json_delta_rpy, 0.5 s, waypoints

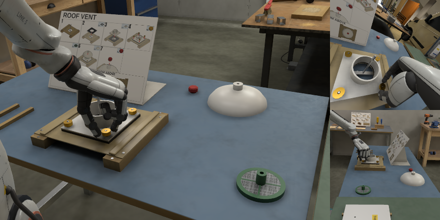R 507 157 71, -3 1 -100, 82 -57 -3, 14, tips 20 41 176, 25 89 178, 10 63 99, -14 59 88, -31 57 79. Base. Camera -95 -347 526, 78 42 -47, 46 -89 -4

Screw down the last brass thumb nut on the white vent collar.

{"arm": {"position": {"x": 0.0, "y": -0.1, "z": 0.1}, "grip": 0.00, "thumb": {"thumb_x": -8.8, "thumb_y": 18.1, "thumb_z": -0.8}, "index": {"index_x": 10.3, "index_y": -17.5, "index_z": -1.7}, "middle": {"middle_x": 0.0, "middle_y": -0.1, "middle_z": 0.0}, "ring": {"ring_x": -0.1, "ring_y": 0.1, "ring_z": 0.2}, "little": {"little_x": 0.4, "little_y": 0.0, "little_z": 0.0}}, "base": {"forward": 0.1, "left": 0.1, "turn_left": 0.0}}
